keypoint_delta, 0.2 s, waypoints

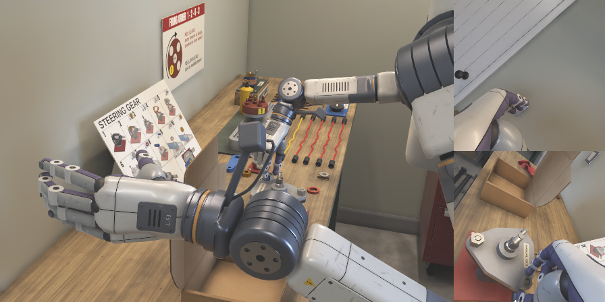R 131 615 1293, 0 100 0, -64 0 -77, 15, tips 15 26 125, 15 68 125, 6 43 73, -10 40 63, -21 39 59. L -145 266 575, -58 -3 81, 81 9 58, 96, tips 15 12 123, 21 -106 124, 4 -106 125, -13 -107 122, -28 -104 102. Base. Camera 725, 1 39 92, 100 -2 0

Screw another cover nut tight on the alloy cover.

R500500500485499512514499488t500500500i500500500m500501502r500500502l500500500 L500500500 B500500500
